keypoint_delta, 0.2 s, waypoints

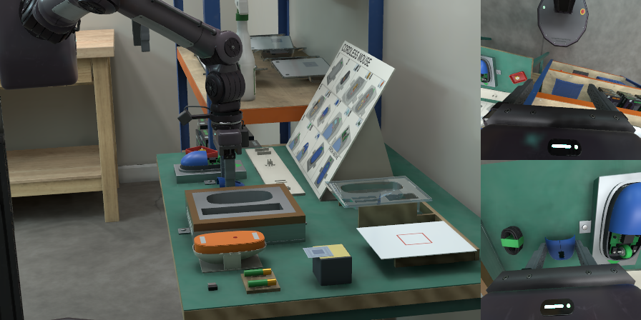R -41 518 1632, 0 100 0, -15 0 99, 57. L -262 276 2060, 0 100 0, -28 0 96, 110. Base. Camera 535, -1 28 96, 100 3 0

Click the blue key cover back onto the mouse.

R500481501500500506502500493 L500500500501500500500500500 B500500500
